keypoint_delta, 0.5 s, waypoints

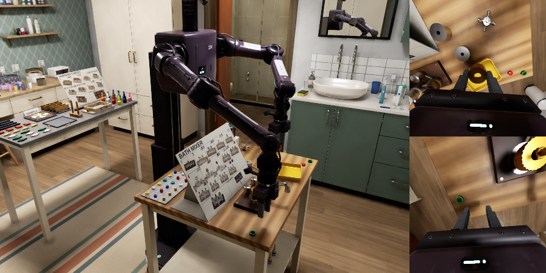R 220 735 980, 0 100 0, 65 0 76, 38. L 366 666 1442, 0 100 0, 83 0 56, 41. Base. Camera 814, 0 40 92, 100 1 0

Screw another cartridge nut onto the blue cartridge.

R456538460500499500499499501 L453454381485501508513501493 B500500500
